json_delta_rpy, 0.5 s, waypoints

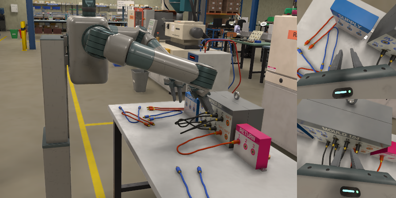R 701 -35 1022, 55 8 -83, 15 -99 0, 32. L 636 265 997, 30 24 -92, 63 -77 0, 32. Base. Camera -98 -1466 1544, 28 92 -28, 96 -29 3

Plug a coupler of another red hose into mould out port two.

{"right": {"position": {"x": -149.9, "y": -53.0, "z": -13.0}, "rotation": {"roll": -1.5, "pitch": 9.4, "yaw": 43.8}}, "left": {"position": {"x": -34.2, "y": 84.3, "z": -29.3}, "rotation": {"roll": 2.1, "pitch": -2.4, "yaw": 45.8}}, "base": {"forward": 0.1, "left": 0.0, "turn_left": 0.0}}
